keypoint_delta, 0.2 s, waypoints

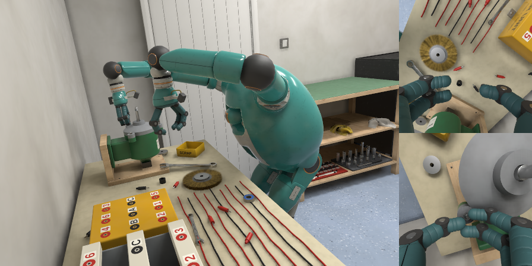R -343 297 1189, 10 99 -7, 7 -8 -99, 0, tips 0 -9 129, 12 12 132, -12 0 127. L -125 263 897, -1 100 0, -68 -1 -74, 38, tips 0 28 129, 12 -27 130, -12 -27 130. Base. Camera 1282, -3 29 96, 99 12 0

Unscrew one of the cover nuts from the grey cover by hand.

R501502495490500497508499503t500510492i500485491m500496498 L500500499t500500500i500500500m500500500 B500500500
